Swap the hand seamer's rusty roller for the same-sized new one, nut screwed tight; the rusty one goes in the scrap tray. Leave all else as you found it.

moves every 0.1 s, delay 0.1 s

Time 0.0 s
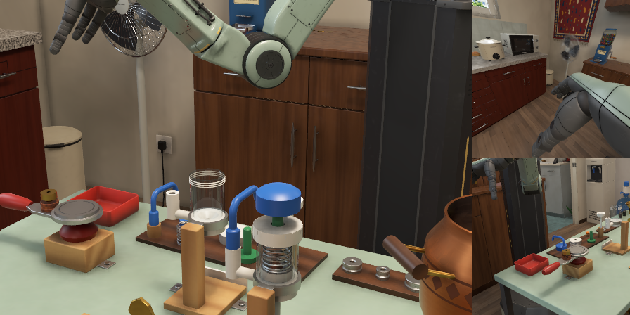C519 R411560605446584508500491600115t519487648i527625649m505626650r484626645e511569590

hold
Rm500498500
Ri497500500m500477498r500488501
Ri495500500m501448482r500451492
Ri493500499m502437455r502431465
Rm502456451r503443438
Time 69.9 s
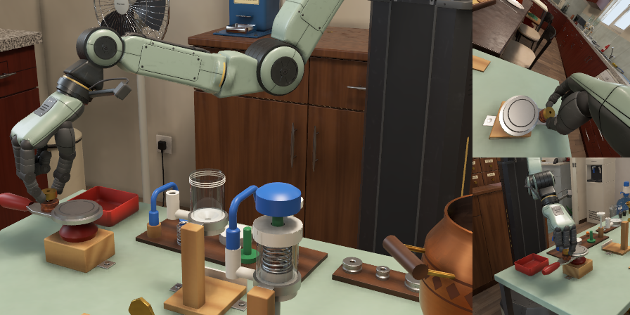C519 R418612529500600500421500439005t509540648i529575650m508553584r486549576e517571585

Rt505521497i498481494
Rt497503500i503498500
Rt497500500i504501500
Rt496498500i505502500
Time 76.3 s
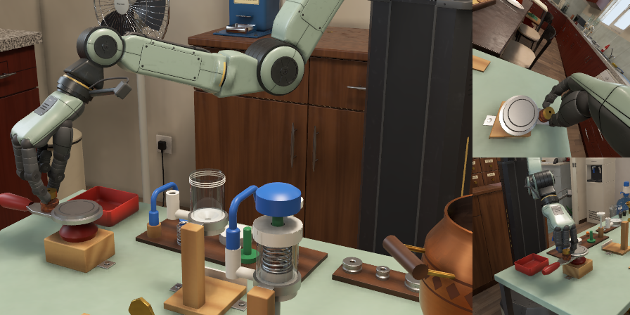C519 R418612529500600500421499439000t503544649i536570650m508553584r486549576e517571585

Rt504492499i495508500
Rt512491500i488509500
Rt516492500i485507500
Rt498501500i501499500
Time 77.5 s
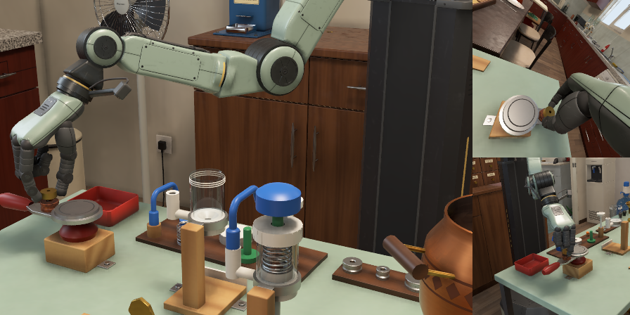C519 R418612529500600500421500439010t519536650i520579651m508552589r486548580e517571585

Rt501514496i501489497m500500497r500500497
Rt502520494i503485495m500500496r500500496
hold
Ri502485495m500500496r500500496
Rt502518495m500500496
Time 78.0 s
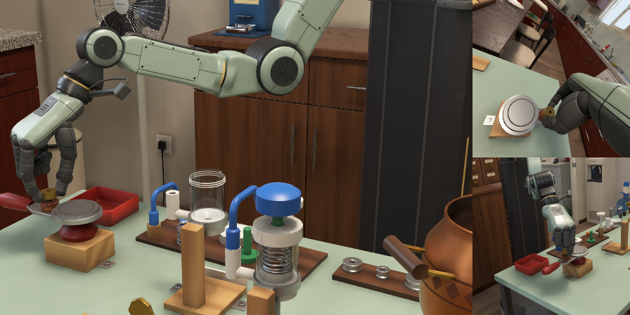C519 R418613529500600500421500439008t519538649i521578650m508552585r486548576e517571585

Rm500500496r500501497
Rm500500496r500501497
hold
Rm500500496r500501497
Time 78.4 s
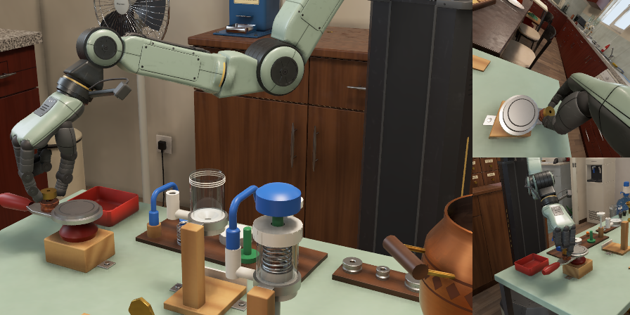C519 R418613529500600500421500439008t519537649i520578650m508552581r486549572e517571585

hold
hold
Rm500502499r500501498
hold
hold
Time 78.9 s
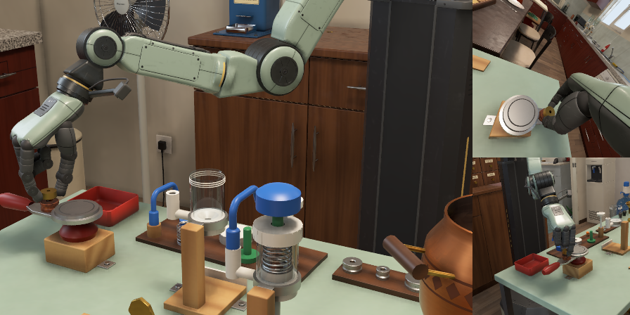C519 R418613529500600500421500439009t519537649i520578650m508553576r486551568e517571585

hold
Rt501511497i501489497m500500501r500500501
Rt500498500i500503500m500500502r500499502
Rt500495500i500505500m500499503r500499503
Rm500500504r500499503
Rm500500503r500500503
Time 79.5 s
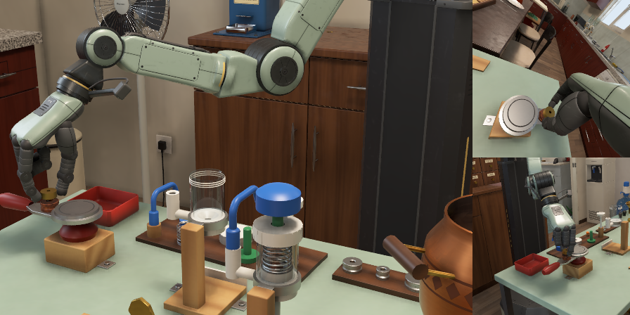C519 R418612529500600500421500439015t519534649i520581650m508553579r486550570e517571585

Rm500500502
Rt500501500i500499500m500500502r500500502
Rt501506499i501494499
Rt501514498i501486498m500500502
Rt502519496i502481496r500500501
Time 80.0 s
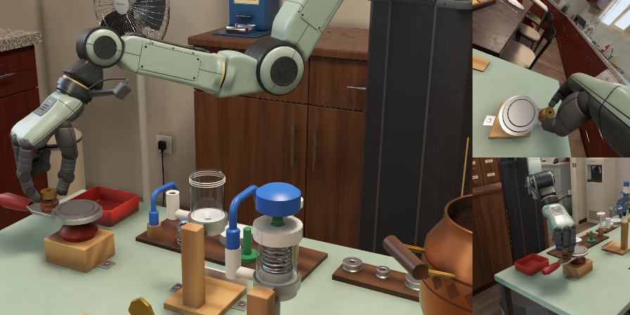C519 R418612529500600500421500439014t519534649i521581650m508553582r486550573e517571585

Rt498518495i503482495
Rt497518495
Rt497519495i504482495m500500501
Rt498520495i504482494r500500501
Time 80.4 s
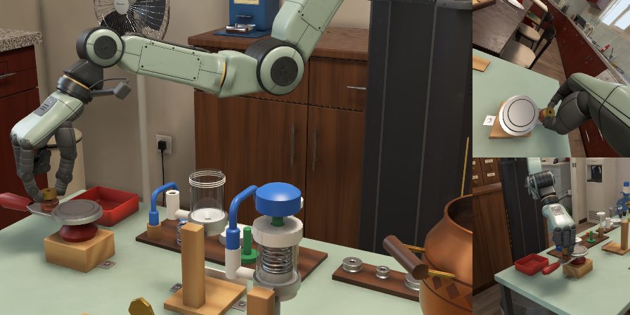C519 R418612529500600500421500439009t517537649i522577650m508553583r486550574e517571585

Rt499521495i504482494
Rt501522496i504481495
Rt502522496i503481495
Rt504522497i501481495
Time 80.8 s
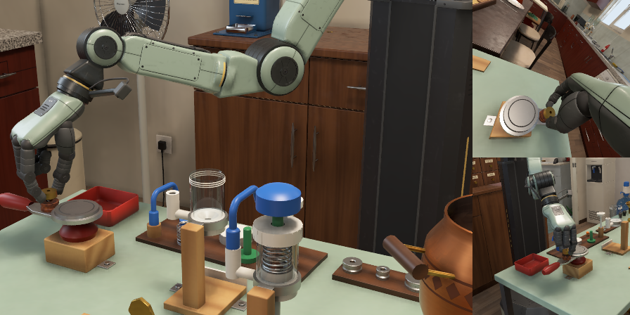C519 R418612529500600500421500439005t509540649i528575650m508553584r486550575e517571585

Rt505521497i498481494
Rt497503500i503498500
Rt496500500i504501500
Rt496499500i504502500
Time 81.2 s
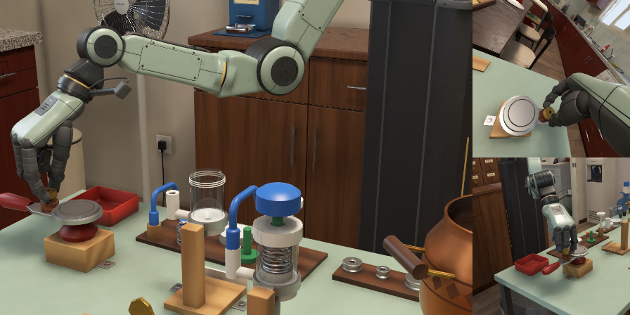C519 R418612529500600500421500439000t503543649i535571650m508553584r486550575e517571585

Rt500497500i500504500
Rt507494500i494508500
Rt513492500i487509500
Rt515492500i485507500
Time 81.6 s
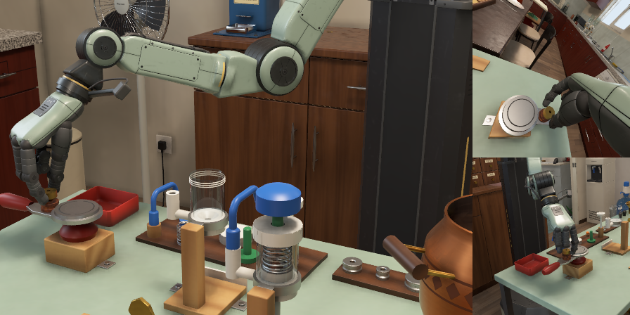C519 R418613529500600500421500439005t503540650i536576650m508553584r486550575e517571585

Rt511499499i490500499
Rt506509498i496490498
Rt503517496i501483496
Rt503519496i502482496
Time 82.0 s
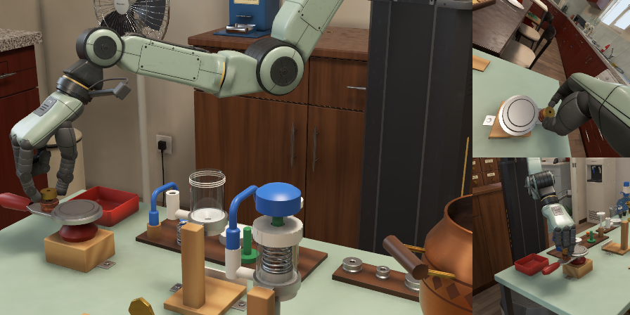C519 R418613529500600500421500439012t518535649i521579650m508553584r486550575e517571585

Rt498518495i503482495
Rt498519495i504482495
Rt498519495i505482495
Rt499520495i504481494
